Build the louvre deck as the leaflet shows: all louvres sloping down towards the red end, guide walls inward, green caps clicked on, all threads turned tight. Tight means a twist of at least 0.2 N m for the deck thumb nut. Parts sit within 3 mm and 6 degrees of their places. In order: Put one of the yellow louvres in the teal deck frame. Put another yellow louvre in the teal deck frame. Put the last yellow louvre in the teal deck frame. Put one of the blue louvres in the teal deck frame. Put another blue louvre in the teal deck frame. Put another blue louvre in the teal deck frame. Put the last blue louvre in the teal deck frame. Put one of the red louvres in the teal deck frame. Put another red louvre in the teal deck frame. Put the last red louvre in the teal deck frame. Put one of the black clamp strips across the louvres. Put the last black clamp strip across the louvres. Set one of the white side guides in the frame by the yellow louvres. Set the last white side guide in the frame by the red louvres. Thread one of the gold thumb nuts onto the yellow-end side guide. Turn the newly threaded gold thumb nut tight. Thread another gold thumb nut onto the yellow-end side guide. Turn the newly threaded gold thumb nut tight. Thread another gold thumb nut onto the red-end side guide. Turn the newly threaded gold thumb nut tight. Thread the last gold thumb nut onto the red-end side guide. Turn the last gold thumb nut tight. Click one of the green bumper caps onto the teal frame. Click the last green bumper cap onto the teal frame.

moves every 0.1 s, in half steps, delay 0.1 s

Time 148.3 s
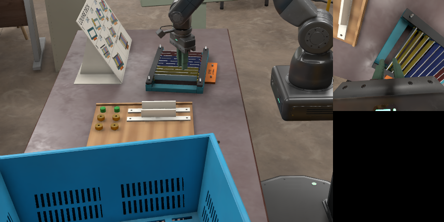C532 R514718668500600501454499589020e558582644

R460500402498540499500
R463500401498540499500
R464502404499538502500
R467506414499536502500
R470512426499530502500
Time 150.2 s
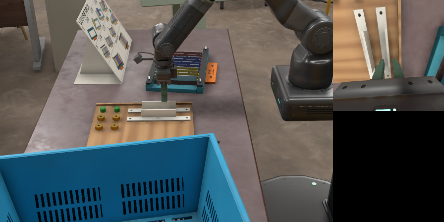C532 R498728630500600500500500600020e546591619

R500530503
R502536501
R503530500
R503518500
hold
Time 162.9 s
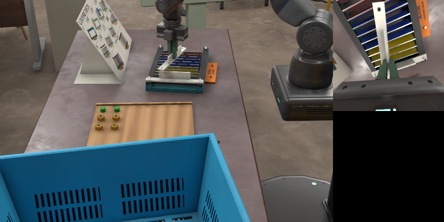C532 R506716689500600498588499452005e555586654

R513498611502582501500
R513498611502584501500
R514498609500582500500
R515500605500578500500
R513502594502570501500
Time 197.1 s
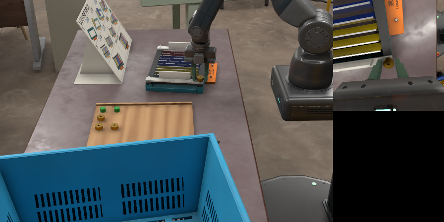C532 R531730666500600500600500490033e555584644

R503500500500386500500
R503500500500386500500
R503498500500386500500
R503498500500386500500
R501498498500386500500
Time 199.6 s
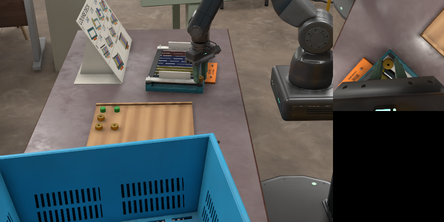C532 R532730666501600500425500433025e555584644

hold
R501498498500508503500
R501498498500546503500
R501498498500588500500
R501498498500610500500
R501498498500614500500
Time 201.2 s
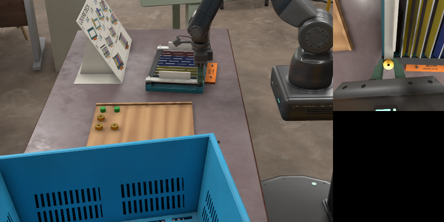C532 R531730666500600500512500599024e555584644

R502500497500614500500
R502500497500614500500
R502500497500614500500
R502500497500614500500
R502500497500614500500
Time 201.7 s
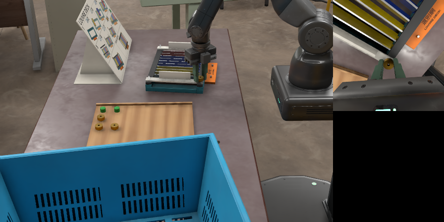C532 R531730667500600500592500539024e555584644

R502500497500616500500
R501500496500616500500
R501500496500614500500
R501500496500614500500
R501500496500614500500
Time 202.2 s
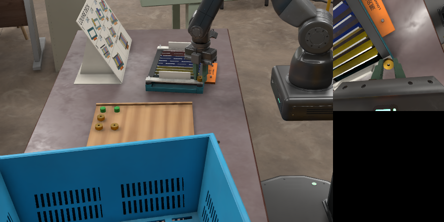C532 R532730667500600500580500440024e555584644

R501500496500614500500
R501500496500606500500
R500500497500568500500
R500500497500526500500
hold
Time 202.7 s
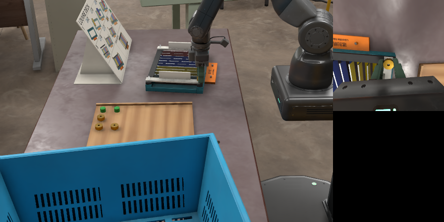C532 R532730666500600500501500400024e555584644

hold
R500500497500498500510
R500500497500498500509
hold
hold
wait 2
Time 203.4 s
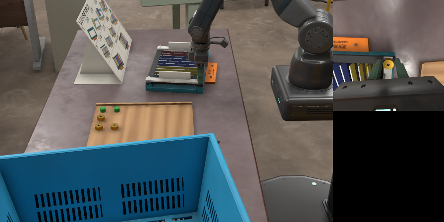C532 R531730666500600500499500400033e554584644

R503498500500492500500
R503498500500456500500
R503498500500418500500
R501498498500398500500
R501498498500394500500
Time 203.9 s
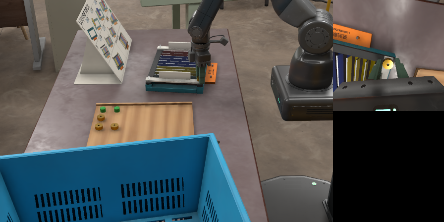C532 R532730666500600500530500405033e554584644

R500498500500392500500
R502498501500392500500
R503500500500394500500
R503500500500394500500
R501498498500392500500
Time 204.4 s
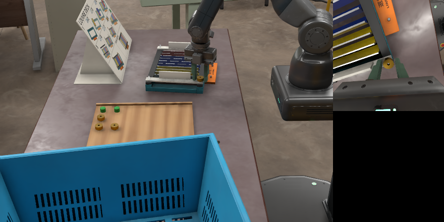C532 R531730666500600500596500471033e554584644

R501498498500392500500
R503498500500394500500
R503498500500394500500
R503498500500392500500
R501498498500392500500
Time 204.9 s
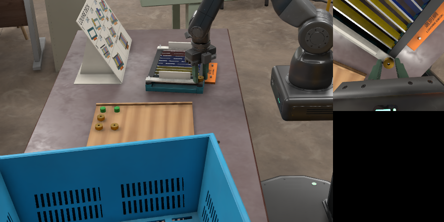C532 R532730666500600500577500564033e555584644

R500498500500394500500
R500498500500394500500
R503500500500394500500
R503500500500392500500
R503498500500392500500
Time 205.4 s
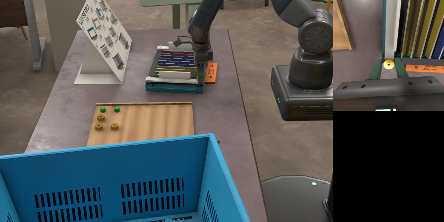C532 R531730666500600500490500599033e555584644

R501498498500400500500
R501498498500438500500
R501498498500476500500
hold
R502500501500500500467
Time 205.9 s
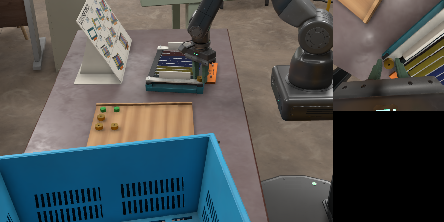C532 R531730666500600500430500571033e555584644

hold
hold
R501498498
hold
hold
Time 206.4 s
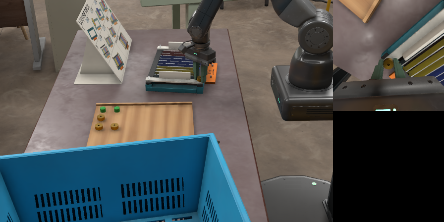C532 R531730666500600500430501571024e555584644

R501498498502508501500
R501498498502544501500
R501498498500584500500
R502498497500604500500
R502498497500608500500
R502498497500608500500
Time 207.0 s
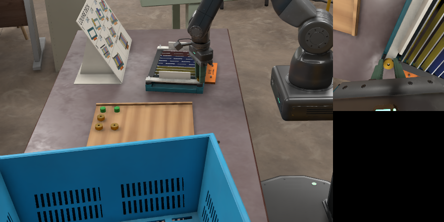C532 R531730666500600500473500596024e555584644

R502498497500608500500
R502498497500608500500
R502498497500610500500
R502498497500610500500
R502498497500608500500
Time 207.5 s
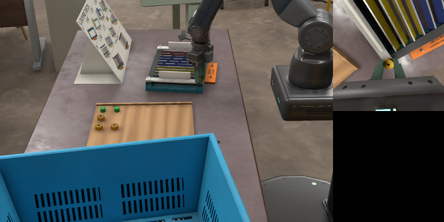C532 R531730666500600500566500575024e555584644

R502498497500608500500
R502498497500608500500
R502498497500608500500
R502498497500608500500
R502498497500608500500
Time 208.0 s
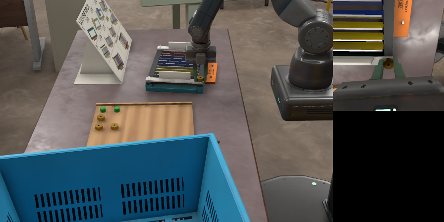C532 R531730667500600500599500486024e555584644

R502498497500608500500
R501498496500610500500
R502498497500604500500
R504500498500568500500
hold
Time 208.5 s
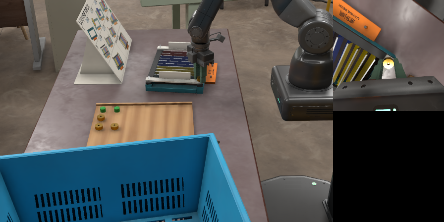C532 R531730666500600500546500411027e554584644

R504500498500506500500
hold
R504498498500500500512
hold
hold
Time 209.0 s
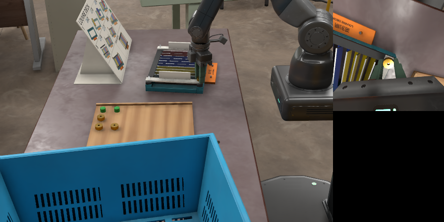C532 R531730666500600500534500406026e555584644

hold
hold
hold
R503496500
R503476500500498500500
R497452498500492500500
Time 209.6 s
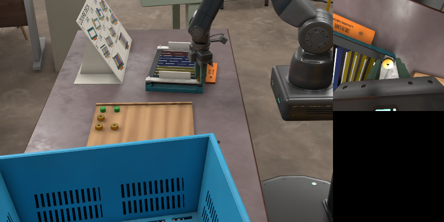C532 R532729666500600500535500406038e555584644

R476440485500470500500
R451446469500448500500
R430464456500436500500
R419482451500432500500
R413494449500432500500
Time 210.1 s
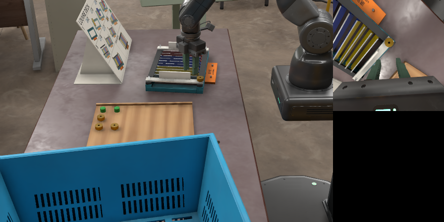C532 R520717659500600500568500427038e561578638

R412498448500432500500
R415500447500432500500
R415500447499432502500
R415498447499432502500
R413498449500432500500
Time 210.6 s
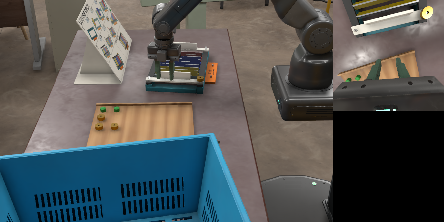C532 R496717646500600500598500481038e552585630

R413498449500432500500
R415500447499432502500
R415498447499432502500
R415498447500432500500
R413498449500432500500
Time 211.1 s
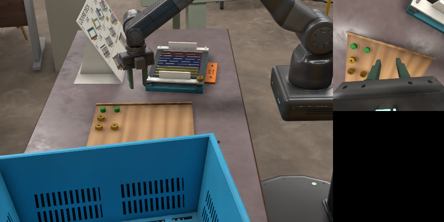C532 R473717632500600500590500543038e542595622

R415500450499432502500
R418504453499434502500
R424508454500438500500
R435520460500448500500
R448532467499462502500
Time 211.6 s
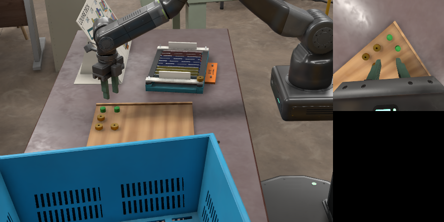C532 R451718619501600501551499586038e532611615

R462546477499478502500
R473554486
R488550493
R497538498
R500520500
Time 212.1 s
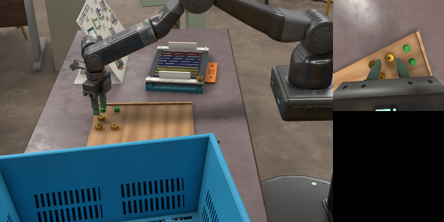C532 R443731614500600500538500592038e524626612

hold
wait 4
R503498502
hold
hold
hold
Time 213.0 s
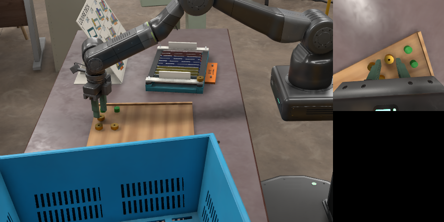C532 R443733614500600500539500592038e524628612

R502510501
R500522503
R500526503
R502522501
R502512501
hold
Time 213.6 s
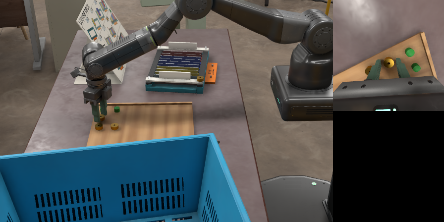C532 R443738615500600500539500592038e523631612

hold
R503498500500500500462
hold
hold
hold
hold
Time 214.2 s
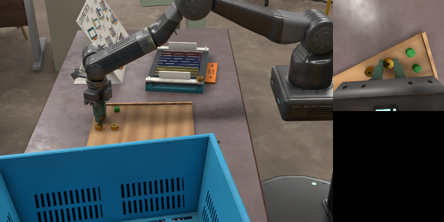C532 R443738614500600500539500592024e522632612

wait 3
R502472501500498500500
R503444502500488500500
R507426508500458500500
R513426517500426500500
R522432531500410500500
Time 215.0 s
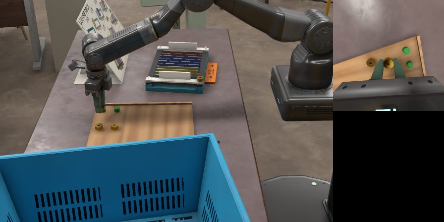C532 R444727615500600500518500598024e525625612

R531446545500406500500
R539464556500406500500
R542478561500406500500
R544490565501406498500
R546496566501404498500
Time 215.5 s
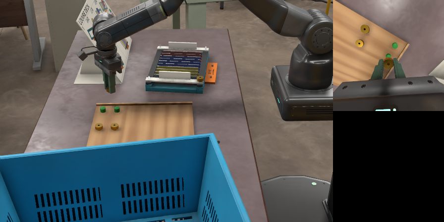C532 R452717629500600500438500578024e531611619

R546498566500404500500
R547498564500406500500
R547498564502406501500
R546498566502406501500
R546498566500406500500
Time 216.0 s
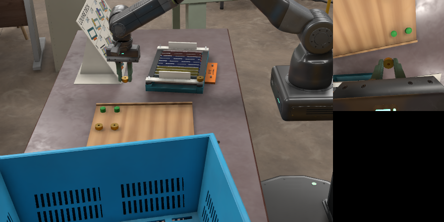C532 R464717646500600500400500503024e536602628

R547498564500406500500
R546498563500406500500
R546500563500406500500
R543504564500408500500
R542510558501416498500
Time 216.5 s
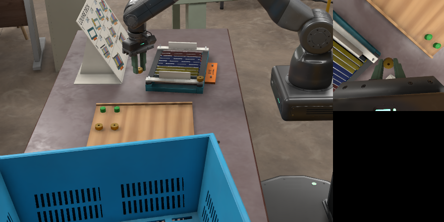C532 R476717663500600499433499426024e541597638

R535516548503446500500
R527522534502478501500
R517528520500494500500
R509530509
R502520501
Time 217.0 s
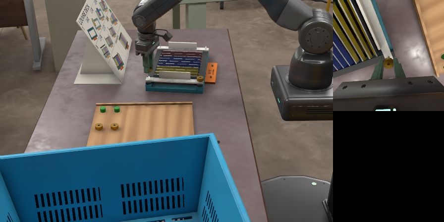C532 R483723673500600500461500408024e542597645

hold
R501498498
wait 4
R501498498
hold
hold
R502506497
R502514497
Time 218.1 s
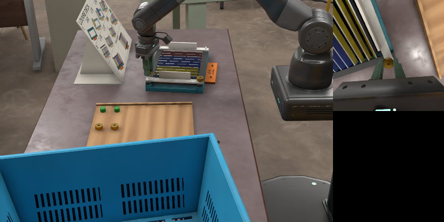C532 R483725673500600500461500408024e540599645

R501516498
R503514500
R503508500
R501502498
hold
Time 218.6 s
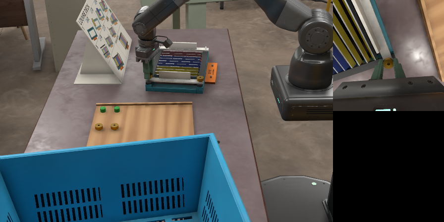C532 R483729673500600500461500408024e539601645

hold
R501500498500546500500
R501500498500592500500
R501500498500614500500
R501500498500616500500
R501500498500616500500
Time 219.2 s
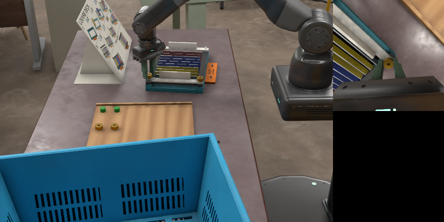C532 R483729673500600500426500432024e539601645

R501500498500614500500
R501500498500614500500
R501500498500616500500
R501500498500616500500
R501500498500616500500
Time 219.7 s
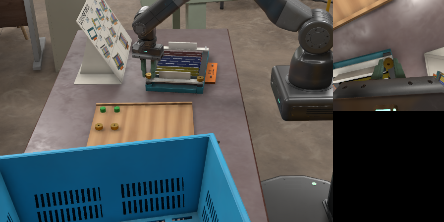C532 R483729673500600500408500540024e539601645

R501500498500616500500
R501500498500616500500
R501500498500616500500
R501500498500614500500
R501500498500614500500
